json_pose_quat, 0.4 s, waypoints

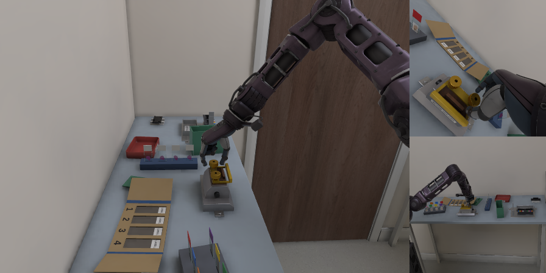R 429 -403 92, 0 1 -100, 99 10 0, 21, tips 13 16 104, 13 62 106, 6 36 62, -8 34 55, -18 33 49. Base. Camera 510 280 476, -7 -91 -41, -100 7 3
{"arm": {"position": [0.429, -0.403, 0.092], "rotation": [0.002, -0.671, -0.742, -0.004], "gripper": 0.021, "thumb": [0.013, 0.016, 0.104], "index": [0.013, 0.062, 0.106], "middle": [0.006, 0.036, 0.062], "ring": [-0.008, 0.034, 0.055], "little": [-0.018, 0.033, 0.049]}, "base": [0.000, 0.000, 0.000]}

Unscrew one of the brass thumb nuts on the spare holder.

{"arm": {"position": [0.427, -0.404, 0.092], "rotation": [0.002, -0.948, -0.317, -0.001], "index": [0.013, 0.063, 0.105], "little": [-0.017, 0.033, 0.050]}}
